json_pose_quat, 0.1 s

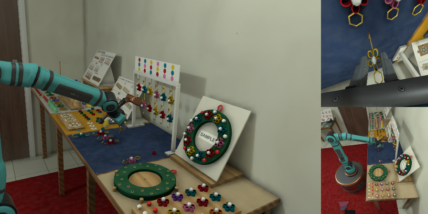R 699 141 90, 52 36 -77, -27 93 25, 26. Base. Camera 91 -1139 601, 54 80 -26, 84 -54 6
{"arm": {"position": [0.699, 0.141, 0.090], "rotation": [0.293, -0.095, 0.937, 0.164], "gripper": 0.026}, "base": [0.000, 0.000, 0.000]}

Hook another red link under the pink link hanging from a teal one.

{"arm": {"position": [0.730, 0.177, 0.092], "rotation": [0.385, -0.090, 0.904, 0.159], "gripper": 0.022}}
